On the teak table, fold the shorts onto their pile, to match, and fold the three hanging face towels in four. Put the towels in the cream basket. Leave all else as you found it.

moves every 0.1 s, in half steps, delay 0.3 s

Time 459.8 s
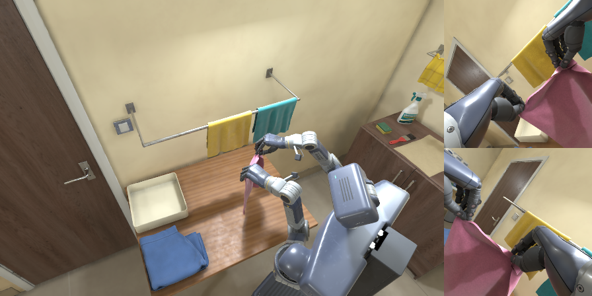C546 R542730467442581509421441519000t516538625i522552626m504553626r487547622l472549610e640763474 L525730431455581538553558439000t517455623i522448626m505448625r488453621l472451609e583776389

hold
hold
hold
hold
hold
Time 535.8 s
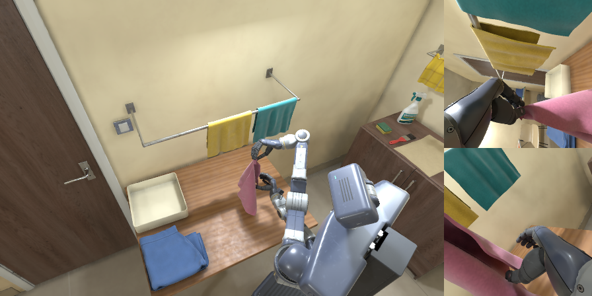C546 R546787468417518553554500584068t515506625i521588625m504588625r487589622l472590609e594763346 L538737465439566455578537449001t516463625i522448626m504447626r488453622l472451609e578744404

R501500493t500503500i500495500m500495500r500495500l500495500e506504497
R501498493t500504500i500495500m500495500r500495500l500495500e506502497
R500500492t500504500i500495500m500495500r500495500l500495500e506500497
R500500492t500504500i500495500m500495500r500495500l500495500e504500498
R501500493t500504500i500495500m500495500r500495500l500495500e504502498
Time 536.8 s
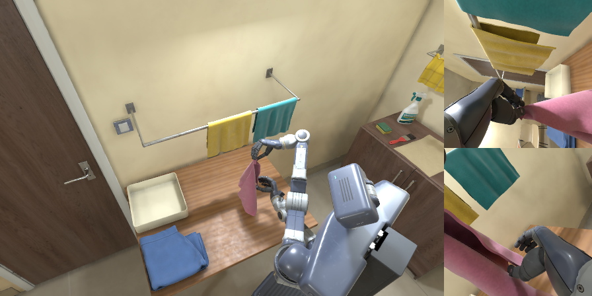C546 R547788465417518553554500584039t515518625i521571625m504572625r487574622l472573609e597762344 L538737465439566455578537449001t516463625i522448626m504447626r488453622l472451609e578744404

R500500492t500506500i500496500m500495500r500494500l500495500e504500498
R501500493t500506500i500496500m500495500r500494500l500495500e504502498
Rt500506500i500496500m500495500r500494500l500495500e501500499
Rt500506500i500495500m500495500r500494500l500495500
R500498497t500506500i500495500m500495500r500494500l500495500
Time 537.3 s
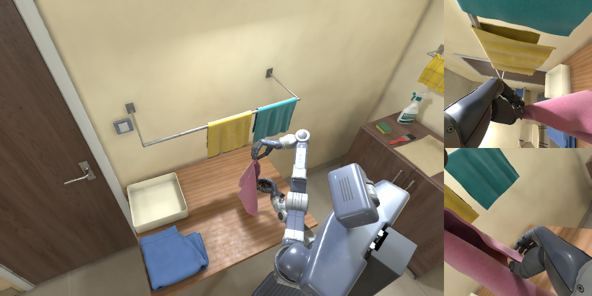C546 R547788464417518553554500584024t515526625i521565625m504564625r487564622l472565609e599762343 L538737465439566455578537449001t516463625i522448626m504447626r488453622l472451609e578744404

Rt500506500i500495500m500495500r500494500l500495500
Rt500506500i500495500m500495500r500494500l501495500
Rt500506500i500495500m500495500r500494499l501495500
Rt500506500i500495500m500494500r500494499l500495500
Rt500506500i500494500m500494500l500495500
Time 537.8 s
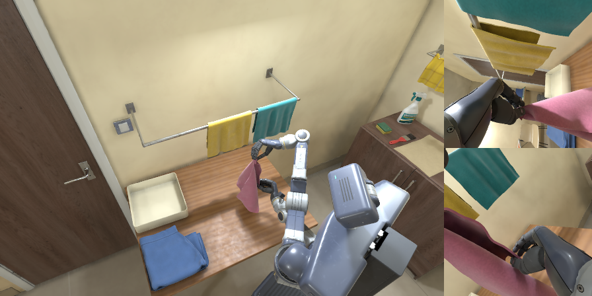C546 R547788464417518553554500584007t515535625i521558625m504556625r487554622l472557609e599762343 L538737465439566455578537449001t516463625i522448626m504447626r488453622l472451609e578744404

Rt500509499i500493499m500493499l500496500
Rt500505498m500496498r500499500
Rt501521493i499489496m501492496
Rt503535485i498482492m502488494l500499500
Rt505545477i498477489m502486493
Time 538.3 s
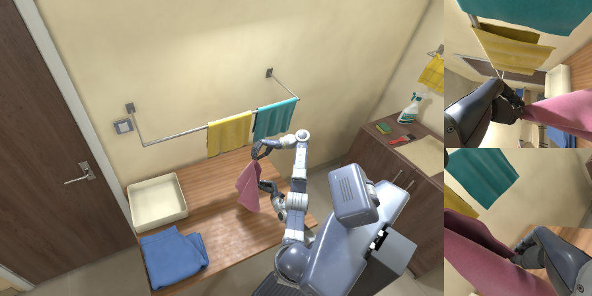C546 R547788464417518553554500584001t515537626i521553626m503552627r487548621l472550609e599762343 L538737465439566455578537449001t516463625i522448626m504447626r488453622l472451609e578744404

Rt504543477
Rm501486492
hold
hold
hold
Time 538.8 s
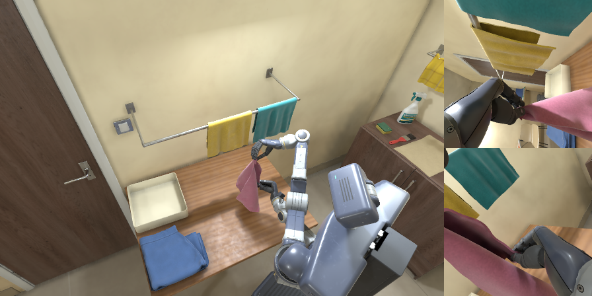C546 R547788464417518553554500584000t517541625i521553626m503550627r487547621l472549609e599762343 L538737465439566455578537449001t516463625i522448626m504447626r488453622l472451609e578744404

hold
hold
hold
hold
hold
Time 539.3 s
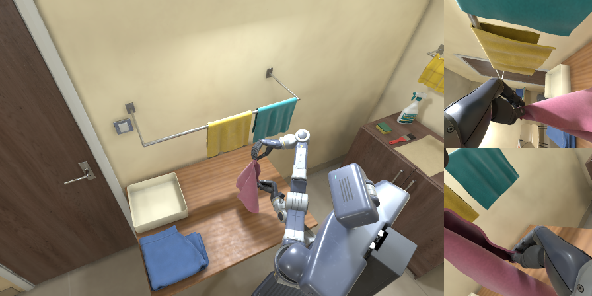C546 R547788464417518553554500584000t517541625i521553626m504550627r487547621l472549609e599762343 L538737465439566455578537449001t516463625i522448626m504447626r488453622l472451609e578744404

hold
hold
hold
hold
hold
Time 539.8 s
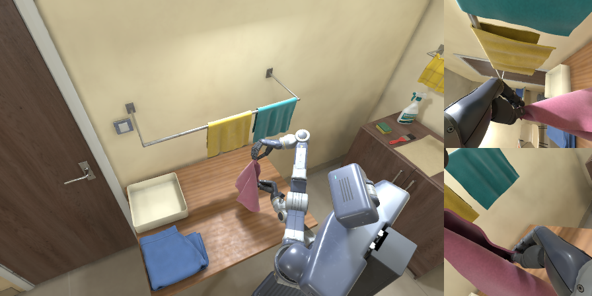C546 R547788464417518553554500584000t517541625i521553626m504550627r487547621l472549609e599762343 L538737465439566455578537449001t516463625i522448626m504447626r488453622l472451609e578744404

hold
hold
hold
hold
hold
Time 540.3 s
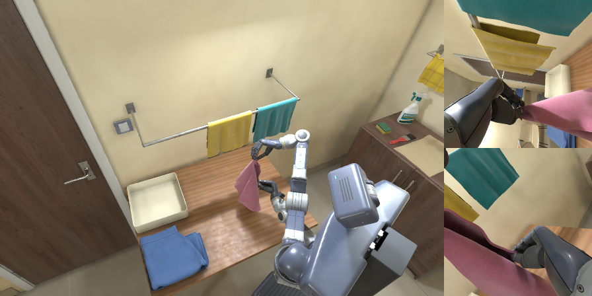C546 R547788464417518553554500584000t517541625i521553626m504550627r487547621l472549609e599762343 L538737465439566455578537449001t516463625i522448626m504447626r488453622l472451609e578744404

hold
hold
hold
hold
hold
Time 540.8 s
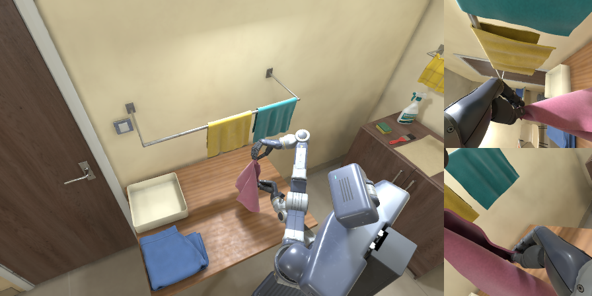C546 R547788464417518553554500584000t517541625i521553626m504550627r487547621l472549609e599762343 L538737465439566455578537449001t516463625i522448626m504447626r488453622l472451609e578744404

hold
hold
hold
hold
hold
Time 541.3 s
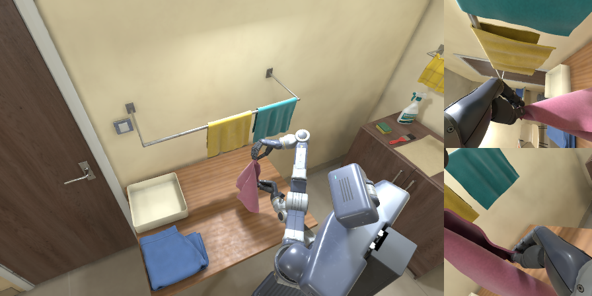C546 R547788464417518553554500584000t517541625i521553626m504550627r487547621l472549609e599762343 L538737465439566455578537449001t516463625i522448626m504447626r488453622l472451609e578744404

hold
hold
hold
hold
hold
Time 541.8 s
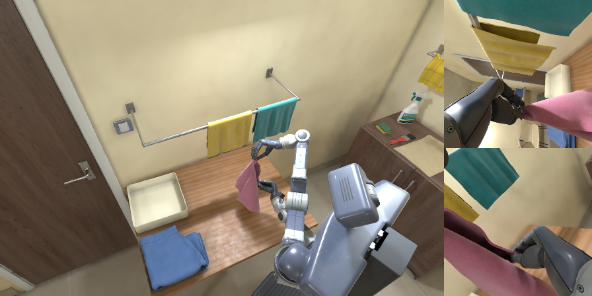C546 R547788464417518553554500584000t517541625i521553626m504550627r487547621l472549609e599762343 L538737465439566455578537449001t516463625i522448626m504447626r488453622l472451609e578744404

hold
hold
hold
hold
hold
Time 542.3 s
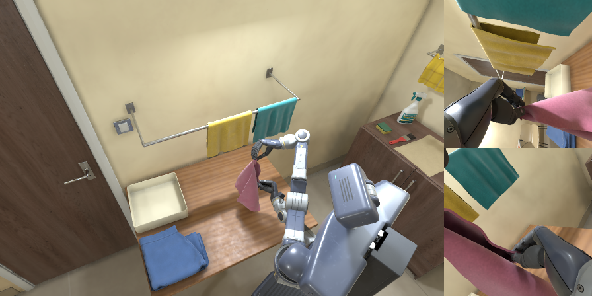C546 R547788464417518553554500584000t517541625i521553626m504550627r487547621l472549609e599762343 L538737465439566455578537449001t516463625i522448626m504447626r488453622l472451609e578744404

hold
hold
hold
hold
hold
hold
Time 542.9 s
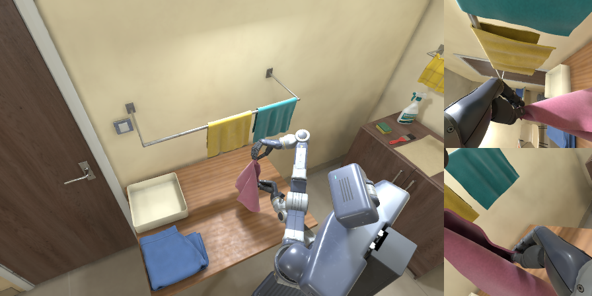C546 R547788464417518553554500584000t517541625i521553626m504550627r487547621l472549609e599762343 L538737465439566455578537449001t516463625i522448626m504447626r488453622l472451609e578744404

hold
hold
hold
R500500500501500501500
R499500504503500503500 L498500496
R496500510504500504500 L498502496
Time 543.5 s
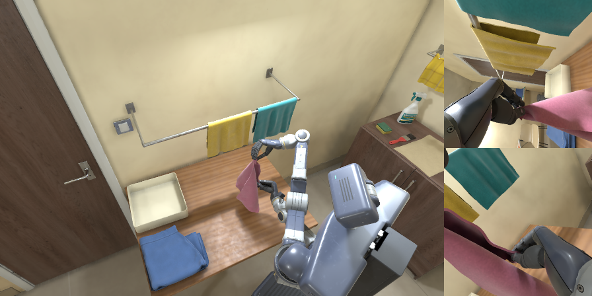C546 R547788464417518553554500584000t517541625i521553626m504550627r487547621l472549609e599762343 L538737465439566455578537449001t516463625i522448626m504447626r488453622l472451609e578744404

R495502514506500508500 L498504496
R493504519507500513500 L497506494503502500500
R494502521509500514500 L494508492
R494504521507500513500 L493508490504502498500
R495506517506500511500 L493510490504502498500e505526491
